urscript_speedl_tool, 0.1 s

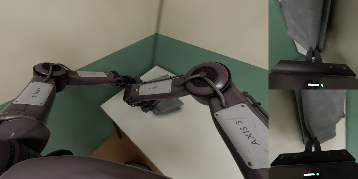R 146 587 362, 56 78 29, 71 -63 31, 7. L 56 588 557, 58 67 47, -66 72 -21, 8. Base. Head 14 49. Camera 646, 0 75 66, 100 0 0

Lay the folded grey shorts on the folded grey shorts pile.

speedl(in_tool([0.004, -0.024, -0.020, 0.00, 0.00, 0.00]), a=5) # right
rq_move(244) # right
speedl(in_tool([0.005, 0.031, -0.019, 0.00, 0.00, 0.00]), a=5) # left
rq_move(242) # left
set_base([0.000, 0.000, 0.00])
set_head([0.00, 0.00])
